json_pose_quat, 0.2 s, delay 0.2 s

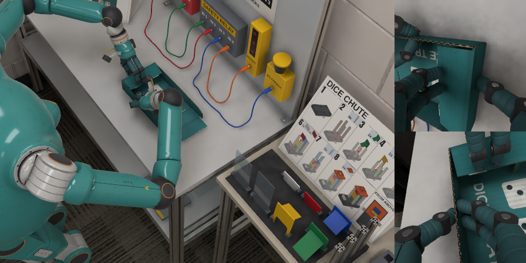R 468 50 34, -10 71 -70, 98 -4 -18, 0, tips 0 -8 144, 12 3 145, -12 7 145. L 509 140 43, 5 -44 -90, -4 90 -44, 40, tips 0 29 146, 12 -28 146, -12 -28 146. Base. Camera -88 -1018 1527, 35 46 -81, 82 -58 3
{"right": {"position": [0.468, 0.050, 0.034], "rotation": [0.320, -0.689, -0.614, -0.215], "gripper": 0.000, "thumb": [0.000, -0.008, 0.144], "index": [0.012, 0.003, 0.145], "middle": [-0.012, 0.007, 0.145]}, "left": {"position": [0.509, 0.140, 0.043], "rotation": [0.021, -0.025, 0.974, -0.226], "gripper": 0.040, "thumb": [0.000, 0.029, 0.146], "index": [0.012, -0.028, 0.146], "middle": [-0.012, -0.028, 0.146]}, "base": [0.000, 0.000, 0.000]}

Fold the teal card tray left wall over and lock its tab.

{"right": {"position": [0.466, 0.050, 0.029], "rotation": [0.321, -0.690, -0.613, -0.210], "thumb": [0.000, 0.013, 0.131], "index": [0.012, -0.015, 0.135], "middle": [-0.012, -0.010, 0.136]}, "left": {"position": [0.508, 0.139, 0.034], "rotation": [0.018, -0.029, 0.981, -0.193], "gripper": 0.024, "thumb": [0.000, 0.024, 0.145], "index": [0.012, -0.025, 0.146], "middle": [-0.012, -0.023, 0.146]}}
